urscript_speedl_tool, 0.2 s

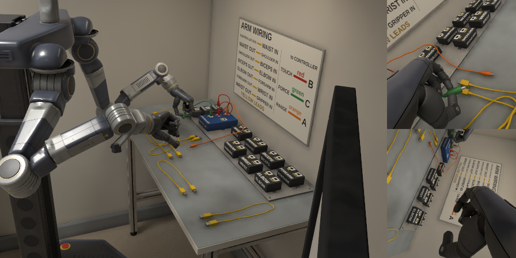R -21 584 1135, 85 53 4, -4 0 100, 23, tips 16 20 106, 16 74 107, 7 43 74, -10 40 66, -22 39 60. L -15 746 1671, 5 96 -28, -96 11 24, 0, tips 18 -35 106, 19 -57 109, 7 -44 63, -10 -42 56, -22 -41 51. Base. Camera 1637, 1 43 90, 100 -3 0

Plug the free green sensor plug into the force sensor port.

speedl(in_tool([0.000, 0.000, 0.000, 0.00, 0.00, 0.00]), a=5) # right
rq_move(192) # right
set_thumb([0.000, 0.000, 0.000]) # right
set_index([0.000, 0.000, 0.000]) # right
set_middle([0.000, 0.000, 0.000]) # right
set_ring([0.000, 0.000, 0.000]) # right
set_little([0.000, 0.000, 0.000]) # right
speedl(in_tool([-0.089, -0.047, -0.234, -0.08, -0.60, -0.08]), a=5) # left
rq_move(255) # left
set_thumb([0.000, 0.000, 0.000]) # left
set_index([0.000, 0.000, 0.000]) # left
set_middle([0.000, -0.005, -0.006]) # left
set_ring([0.001, -0.009, -0.003]) # left
set_little([0.000, 0.000, 0.000]) # left
set_base([0.000, 0.000, 0.00])
